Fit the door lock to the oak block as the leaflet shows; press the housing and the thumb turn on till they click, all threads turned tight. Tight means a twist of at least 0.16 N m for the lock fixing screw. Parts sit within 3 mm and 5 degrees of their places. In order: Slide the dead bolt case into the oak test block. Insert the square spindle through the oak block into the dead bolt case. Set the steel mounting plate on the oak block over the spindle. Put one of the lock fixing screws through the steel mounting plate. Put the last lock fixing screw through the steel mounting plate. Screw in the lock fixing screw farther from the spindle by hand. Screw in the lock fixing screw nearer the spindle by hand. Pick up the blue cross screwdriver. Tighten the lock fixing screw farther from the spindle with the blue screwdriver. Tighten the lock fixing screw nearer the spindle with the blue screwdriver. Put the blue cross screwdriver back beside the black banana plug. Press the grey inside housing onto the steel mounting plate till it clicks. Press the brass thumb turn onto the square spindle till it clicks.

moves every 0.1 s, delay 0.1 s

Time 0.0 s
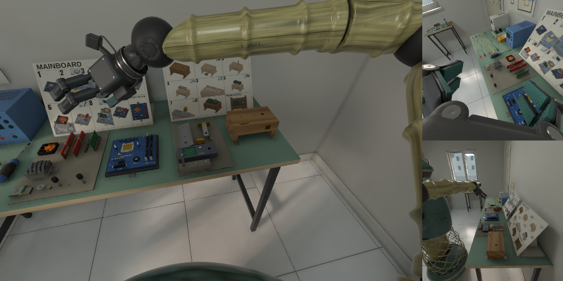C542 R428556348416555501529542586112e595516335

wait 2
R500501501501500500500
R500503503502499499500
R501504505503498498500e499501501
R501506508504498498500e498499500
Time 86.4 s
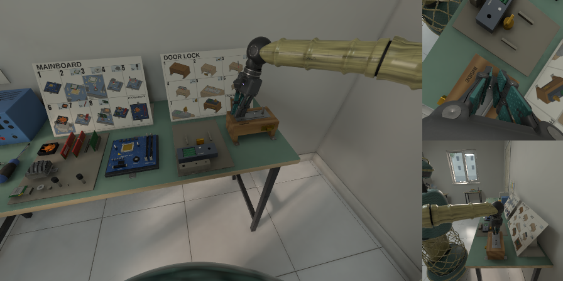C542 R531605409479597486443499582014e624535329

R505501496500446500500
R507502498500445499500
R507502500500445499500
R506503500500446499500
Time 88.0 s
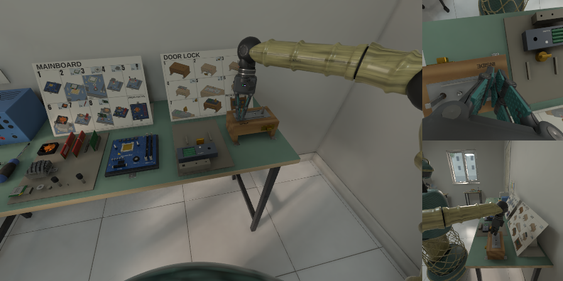C542 R533606407492597476406500533007e618539334

R493499504500555500500e514484486
R494499505500553500500
R495499505500553500500
R497499506500550500500
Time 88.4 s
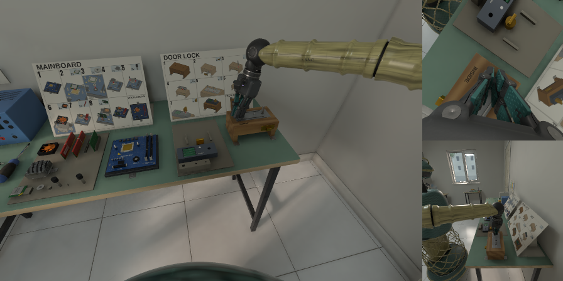C542 R531606409477597490458500591007e624534329

R498499506499549500500
R498499506499548500500
R500499506500547500500
R501500505500546499500e485464490
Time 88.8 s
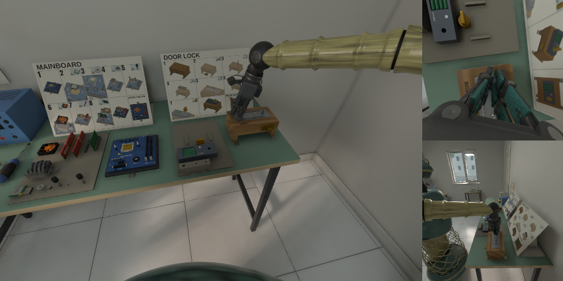C542 R531606412475597508529500596007e625524324

R502500505500546499500e478460491
R503500504499546499500e473460491
R504500503499547500500
R504500503500548499500
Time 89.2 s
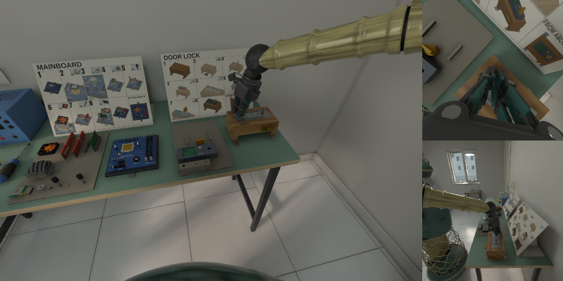C542 R532606414485597522583500556007e617509320

R505500502500548499500
R505500500499550499500
R506500499499552499500e445468496
R506500498500555499500e440472497
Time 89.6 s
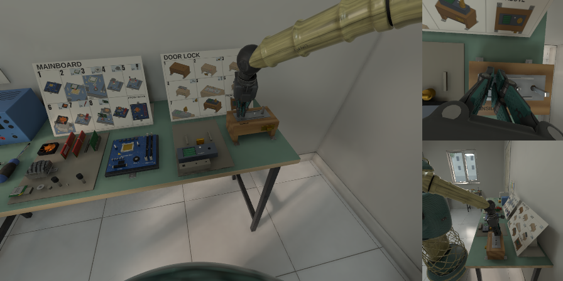C542 R535606415503597525599500487007e600494317

R506500496500558499500e439479499
R505500495500560499500
R504500493499560498500
R503499493499560498500
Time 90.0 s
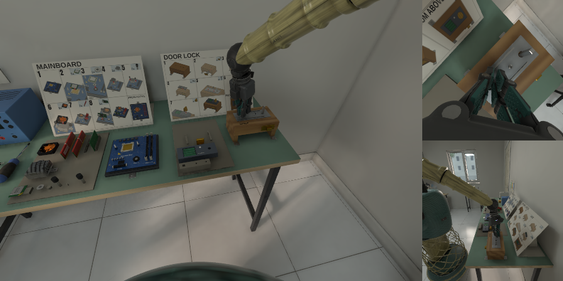C542 R537605413521597514554500416007e576484317

R501499492500560498500
R500499492500560498500e462502505
R498499492500560499500e467504505
R497499494500544499500e479504503
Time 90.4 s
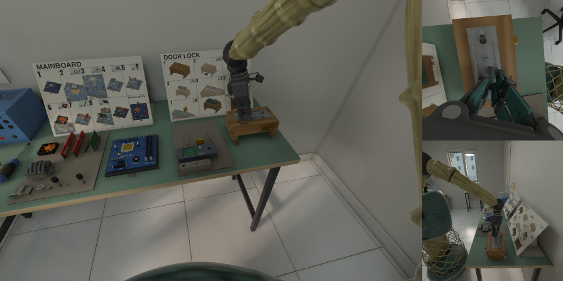C542 R538606410524597492469499405007e560485319

R498499497500521499510e490502502
R500499499500505499506
hold
R501500502500484500500
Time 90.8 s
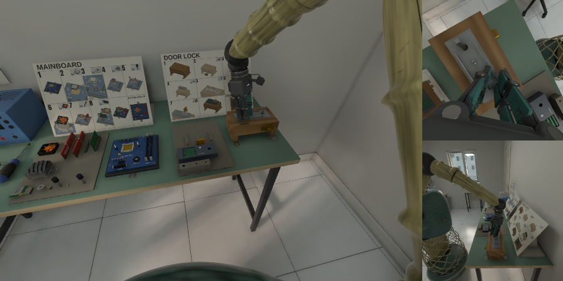C542 R537605409521597485443500418015e554486320

R502498505500460500500
R501496506500445500500
R500497507500441500500
R499498508500440501500
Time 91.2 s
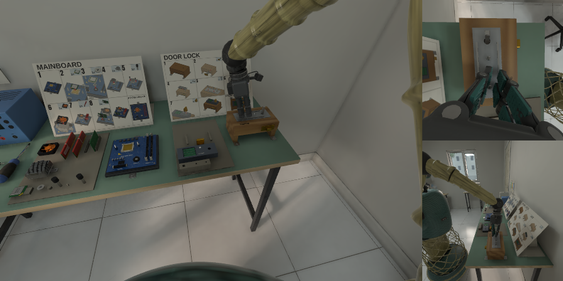C542 R538605411526597499499499400014e560484319

R497500507500440501500e542500494
R496500506501440501500e546504495
R493500505501440501500e553510497
R493500504500442501500e557517500
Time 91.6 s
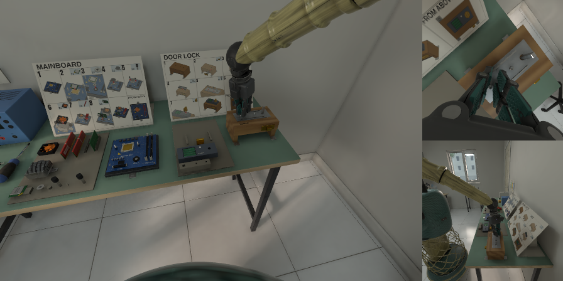C542 R537604414517597520578499437014e578484316

R494501502500445501500
R494500501500448501500
R494500499500450501500
R494500498500452501500
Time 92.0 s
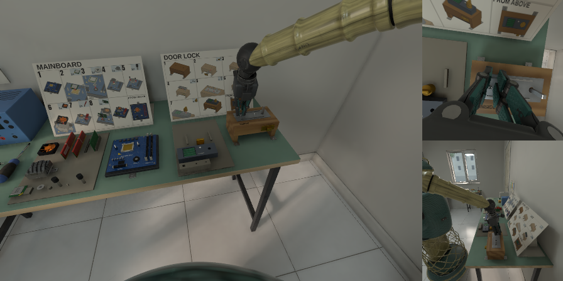C542 R534604415498597526599499512014e601494317

R494501497500453501500
R494500496500453501500e533538507
R495500495500453501500e527537508
R496500495500454501500e521536509
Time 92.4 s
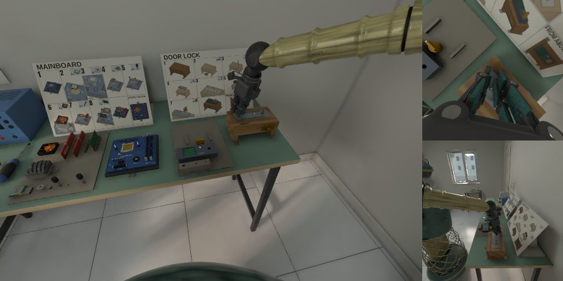C542 R531604413481597518567499574014e619510320

R498501495500455501500
R498501495500453500500
R499500494500452500500
R499500494500452500500
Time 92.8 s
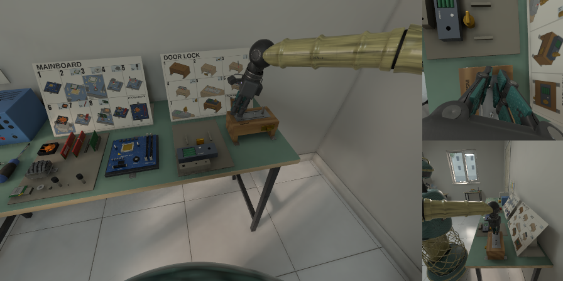C542 R530605411474597502505499600014e626524324

R501500494500450500500
R502500494499448500500
R504501494499447500500
R505501495500446500500
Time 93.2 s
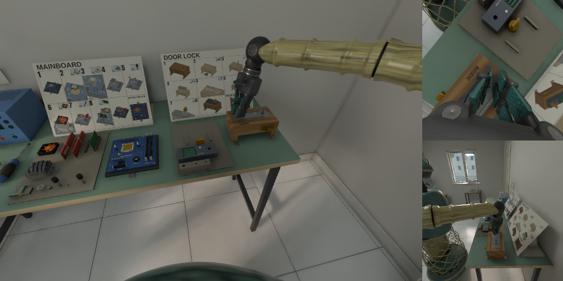C542 R531605408480597484436500577014e624535329

R506501496500445500500
R506501498500446500500e482505512
R506502500500446499500
R506503500501445499500
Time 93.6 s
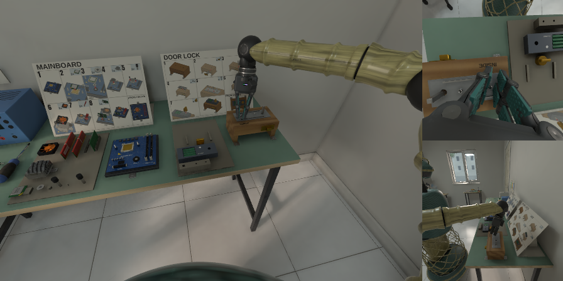C542 R534605407497596474400499506014e619540334

R506503501501452499486
R503502501500472499500
hold
hold
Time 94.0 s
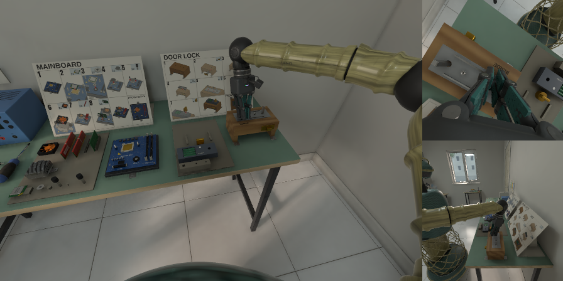C542 R536606407512596477412500453008e615541337

hold
hold
R497500499500522500500
R494500499500545500500
R492500500500554500500
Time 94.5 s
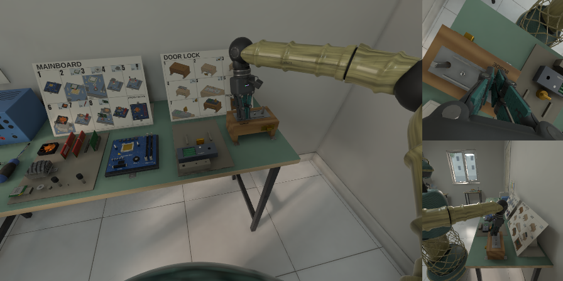C542 R536606407509596475407500464007e615541337

R492500501500555500500
R492500502500555499500
R493500503500556499500
R494500505500555500500
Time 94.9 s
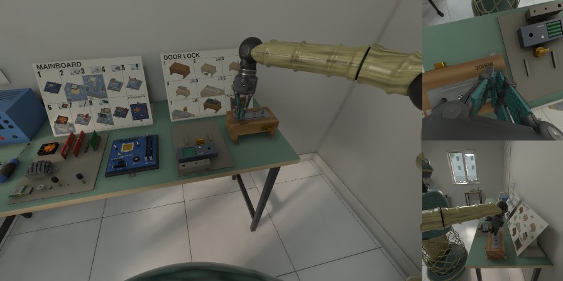C542 R533606407489597476409500542007e620539333

R495500505500554500500
R496500506500552500500
R497500506500550499500e505476487
R498500506499549499500e500471487
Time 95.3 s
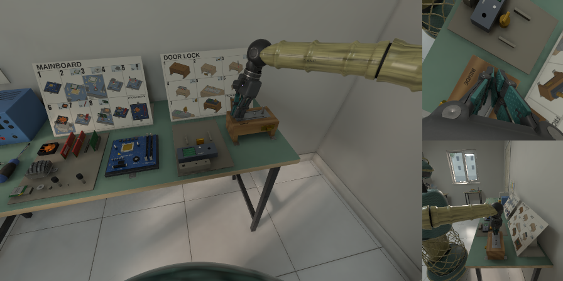C542 R531606410475597492467499594007e626534328

R499500506499548500500
R500500506500547500500
R501500505500546499500
R502500505499546499500
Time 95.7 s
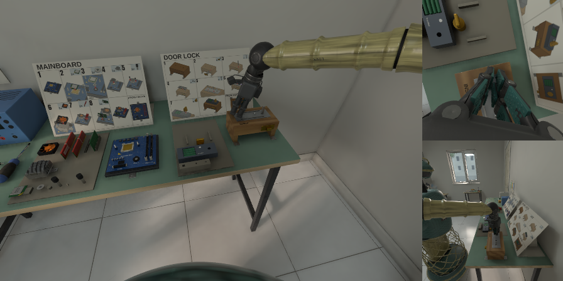C542 R531606413475596510537499593007e625521323

R503500504499547500500
R504500503499547500500
R505500502499546499500e461460494
R505500501499546499500
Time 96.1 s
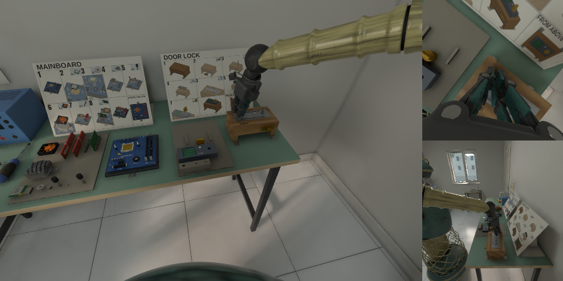C542 R532606415487596523588500548007e615506319

R505500500499549499500
R506501499499552499500
R506500498500553499500
R505500496500555499500e442478499
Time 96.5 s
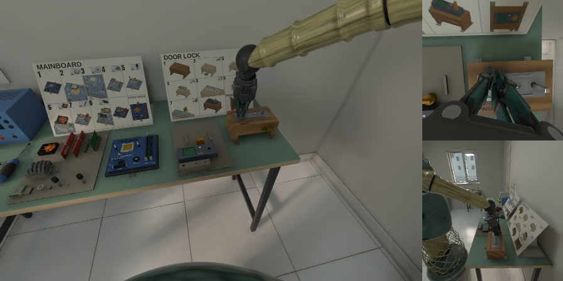C542 R535606415505597525598501479007e596492318

R505500495499558499500e442483501
R504500493499559498500
R503500492500560498500
R501500492500561498500
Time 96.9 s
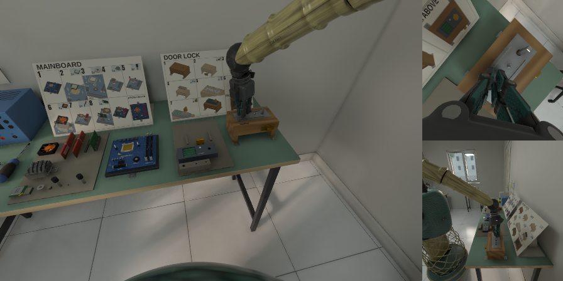C542 R538606413522597512550500413007e574485318

R499500492500561499500
R498499492500560499500
R497499494500548499500
R498499497500526499500
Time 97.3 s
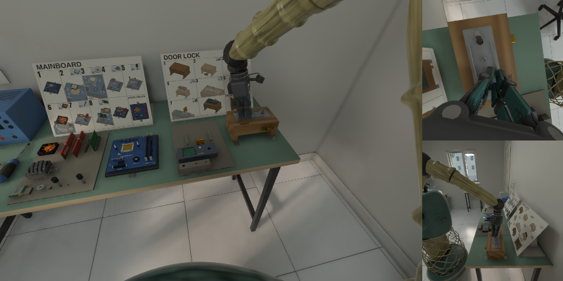C542 R538606409523597490463499407007e561486320

R499499499500508499510
R499499500500501499506
hold
hold
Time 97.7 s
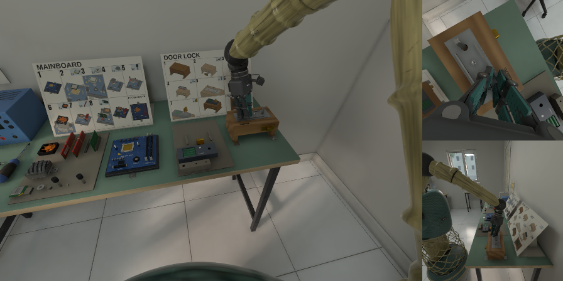C542 R537605409521597485442500418014e557487321

R501500501500488500500e501498498
R502498504500465501500
R502497506500448501500
R501497507500441500500
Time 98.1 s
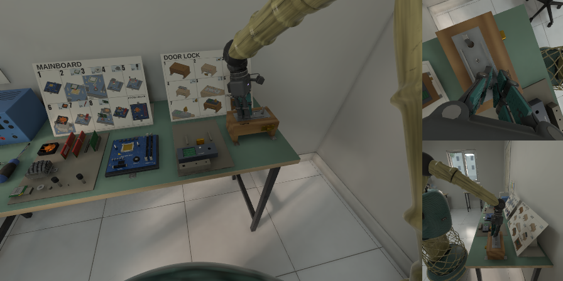C542 R538605410524597490463500407014e560486320

R499498507500440500500e532496493
R496499507501440501500e538499493
R495500507501440501500e546504495
R495500505500440501500e553511498
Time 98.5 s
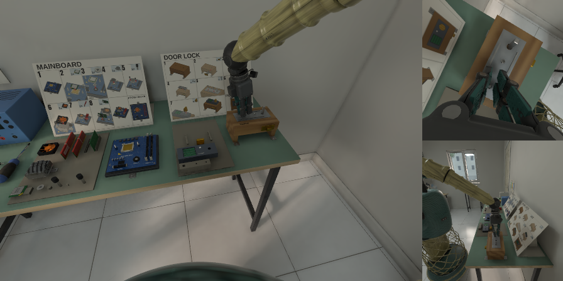C542 R538604413523597512548499413014e574484317

R494500504500441501500e557517500
R493500503500445501500e556523501
R493500501500448501500e554529502
R494500499500450501500e551533503
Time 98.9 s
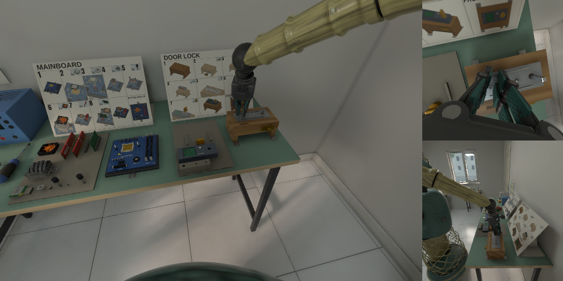C542 R535605415506597525598499480014e596491317

R494500498500451501500e546535504
R494500497500452501500
R495501497500453501500
R496501496500454501500
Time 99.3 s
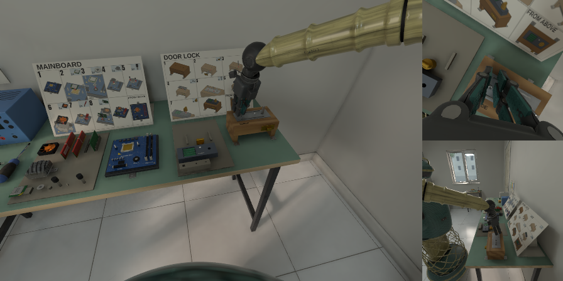C542 R532604414487597522586499551014e615506319

R496500495500454501500
R496500495500454501500
R497500494500453500500
R499501494500453500500
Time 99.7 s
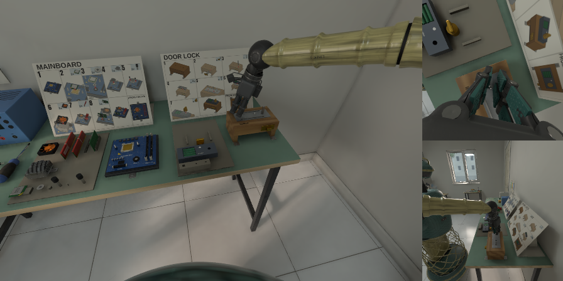C542 R530604412476597509534499594014e625522323

R500500494500453500500
R501500494499451500500
R502500494499449500500e490518514
R503501495500447500500e487513513
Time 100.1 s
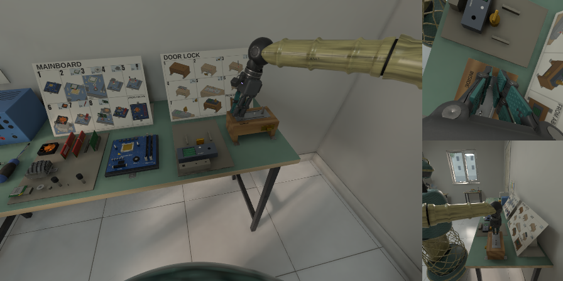C542 R531604409476597491464500593014e626533328

R504500496500446500500
R505501496500445500500
R506501498500445500500
R507502498500446499500
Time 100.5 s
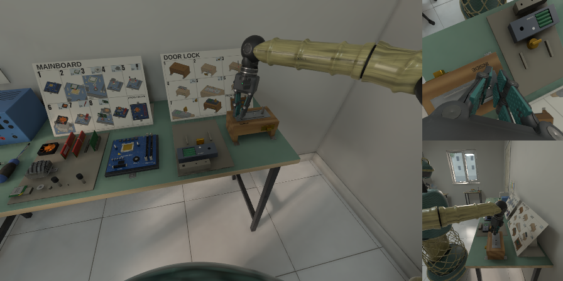C542 R533605407489597477408499539014e620539333

R507503500500446499500
R506504501500449499486
R503503501500468500500
R501501500500488500500
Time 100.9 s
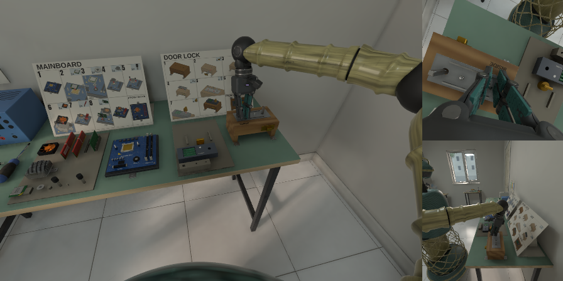C542 R536606407509597476407499462013e615542337

hold
hold
hold
R496500499500523499500
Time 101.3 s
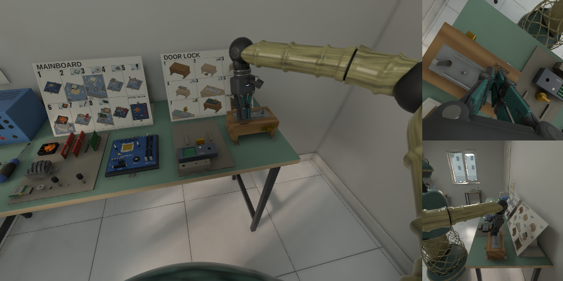C542 R536606407512597477412499453007e615542337

R493500499500546499500
R492500499500554500500
R492500501500554500500
R493500502500555500500
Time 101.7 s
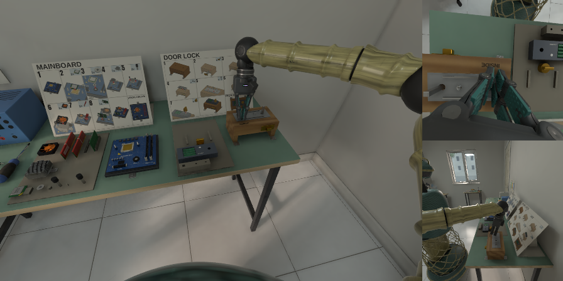C542 R534606407496597474401500513007e617541336

R493500504500555499500
R494500505500555499500
R495500506500554500500
R496500506500552500500e510479486
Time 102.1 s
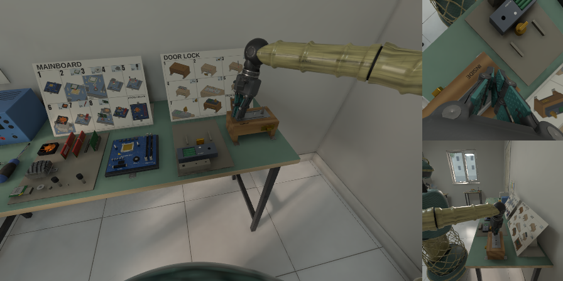C542 R531606409479597485441500581007e623538331

R497500506500551499500
R498500506500549499500
R499500506500548500500
R501500506499547500500
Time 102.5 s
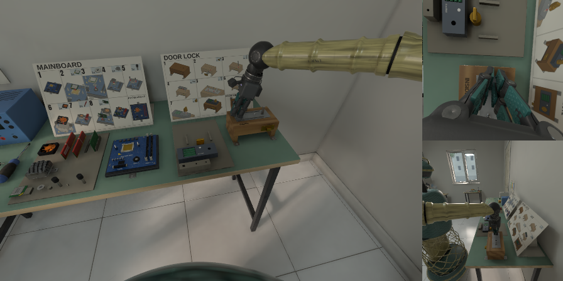C542 R530606412474597504512499599007e627529325

R501500505499546500500
R502500505499547499500
R503500504500547499500
R504500503500546500500e469460492
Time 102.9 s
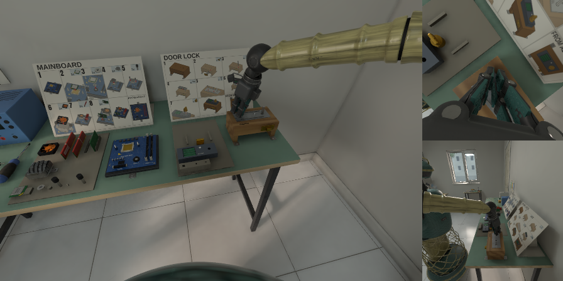C542 R531606414482597519572500569007e622515321

R505500502499547500500
R505500501499547499500
R505500500499548499500
R506500499500549499500
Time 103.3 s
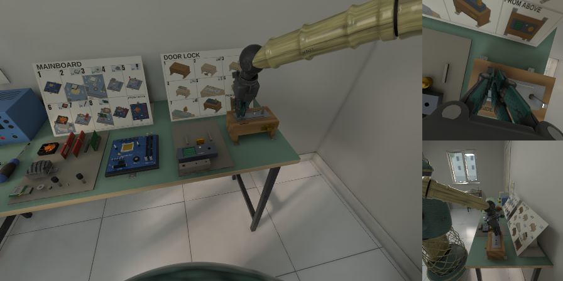C542 R534606415498597526600500507007e608499318

R506500497500551499500
R506500496500555499500e445477499
R505500494500558499500e444482501
R504500493500559499500e447489503
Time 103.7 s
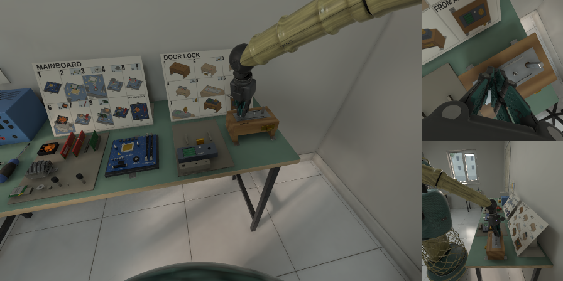C542 R537606414516597520576500435007e587488318

R502500492499560499500e452494504
R501500492499561499500
R499500491500560498500
R498499492500560498500
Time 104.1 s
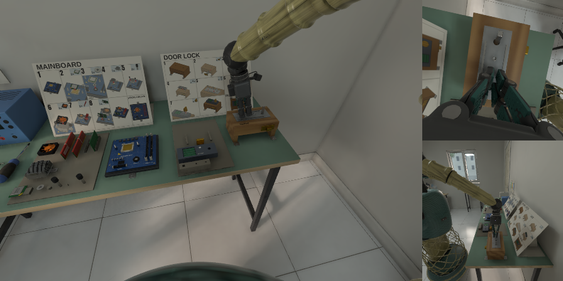C542 R538606411525597499497499400007e569486319

R497499493500551499500
R498499496500528499500
R499499499500508499510
R499499500500501500506
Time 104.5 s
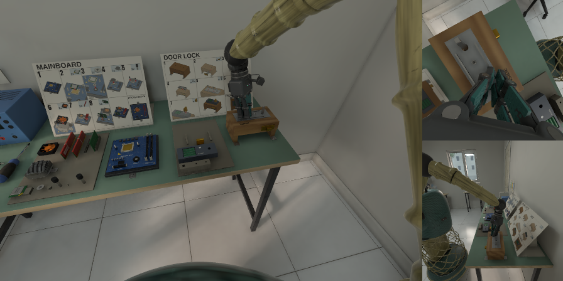C542 R537606409521597485443500418007e560487321

hold
hold
R501500501500491500500
R502498503500468500500
